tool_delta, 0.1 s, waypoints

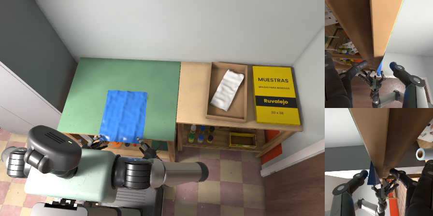R -234 1359 415, -63 0 77, 0 100 1, 51, tips 0 -35 145, 23 102 129, 0 34 147, -23 103 129. L -489 1358 436, 77 0 64, 0 -100 0, 51, tips 0 35 145, 23 -103 129, 0 -34 147, -23 -102 130. Base. Camera 2150, -6 90 43, 100 6 0

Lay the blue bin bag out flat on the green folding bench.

R500500500500500500495t500504500i500501500m500496500r500500500 L500500500500500500495t500497500m500503500r500501500 B500500500
